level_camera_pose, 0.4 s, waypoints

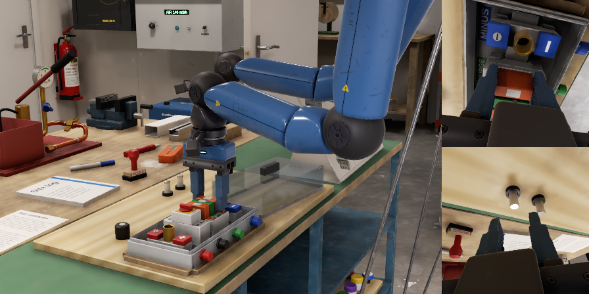R -79 386 1479, -43 90 -5, 11 0 -99, 35. L -28 413 1188, 0 100 0, 87 0 -49, 44. Base. Camera 498, 0 25 97, 100 1 0
R480596620457590495511500401035 L493603547500600500587500451044 B500500500

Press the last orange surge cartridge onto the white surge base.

R480597620457590495511500401035 L493608547500600500587499451034
